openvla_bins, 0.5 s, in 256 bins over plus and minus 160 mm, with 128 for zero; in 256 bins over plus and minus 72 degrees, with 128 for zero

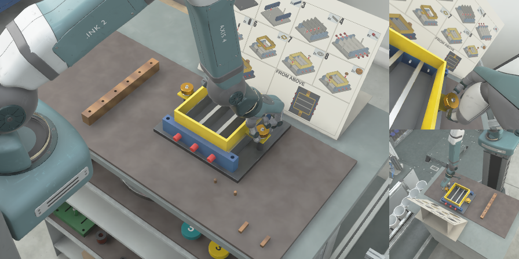R 154 4 1343, 1 67 74, 87 -37 33, 13, tips 6 27 123, 15 66 126, 7 44 71. Base. Camera 1079, 0 -67 -74

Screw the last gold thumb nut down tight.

128 128 128 128 128 128 54 127 126 128 129 130 128 128 128 129 128 128 128
